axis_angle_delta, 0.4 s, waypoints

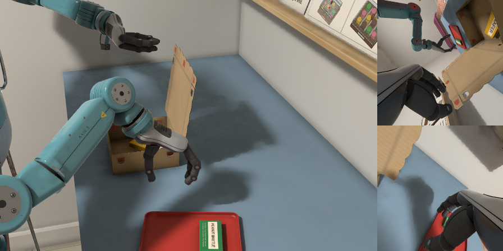R 479 -257 890, -1 1 -100, 96 -26 -1, 61, tips 15 9 124, 21 85 126, 4 85 125. L 528 108 1055, 93 -34 -17, 33 94 -5, 27, tips 15 -26 124, 21 -68 125, 4 -68 125. Base. Camera 291 -1071 1475, 24 84 -48, 96 -27 0

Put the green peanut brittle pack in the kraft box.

right position: 5.5 -12.2 -1.7; rotation: -0.17 -0.08 -0.98 2.7; gripper: 6.1; thumb: 0.0 0.0 0.0; index: 0.0 0.1 0.0; middle: 0.0 0.1 0.0
left position: 0.0 0.0 0.0; rotation: -0.68 -0.73 0.06 0.1; gripper: 2.8; thumb: 0.0 0.0 0.0
base: 0.0 0.0 0.0
